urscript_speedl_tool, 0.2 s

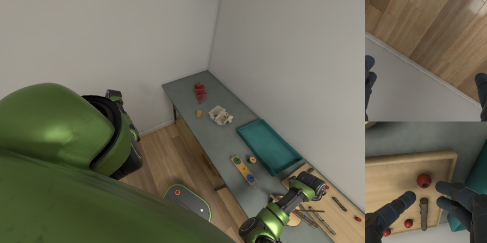R 673 812 98, 30 89 34, -53 -14 84, 26, tips 0 -22 145, 12 21 146, -12 21 146. L -485 783 526, 0 100 0, -53 0 -85, 126, tips 0 75 145, 12 -74 147, -12 -74 147. Base. Camera 856, 0 83 56, 100 0 0

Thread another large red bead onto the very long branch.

speedl(in_tool([0.009, 0.006, -0.002, 0.00, 0.00, 0.00]), a=5) # right
rq_move(195) # right
set_thumb([0.000, -0.010, 0.001]) # right
set_index([0.000, 0.010, 0.000]) # right
set_middle([0.000, 0.009, 0.000]) # right
speedl(in_tool([0.000, 0.000, 0.000, 0.00, 0.00, 0.00]), a=5) # left
rq_move(0) # left
set_thumb([0.000, 0.000, 0.000]) # left
set_index([0.000, 0.000, 0.000]) # left
set_middle([0.000, 0.000, 0.000]) # left
set_base([0.000, 0.000, 0.00])
